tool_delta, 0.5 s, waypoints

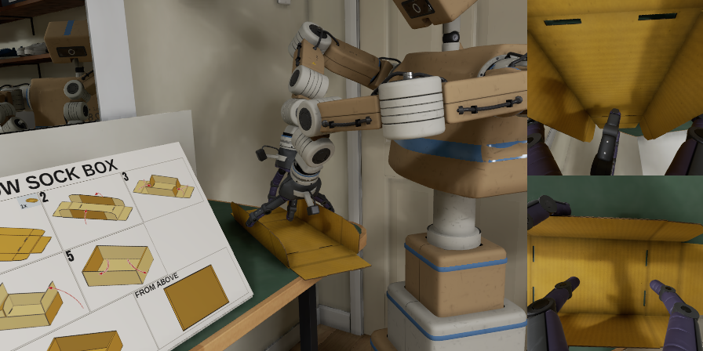R 22 325 1118, -23 97 -8, -34 0 94, 104, tips 0 -61 146, 0 60 147. L 43 336 1055, -19 82 54, -94 0 -34, 126, tips 0 100 127, 0 -101 130. Base. Camera 379, -1 21 98, 100 6 0

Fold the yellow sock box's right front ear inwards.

R503507481506496511475t500512500i500488500 L501501500500500500500t500502499i500498498 B500500500
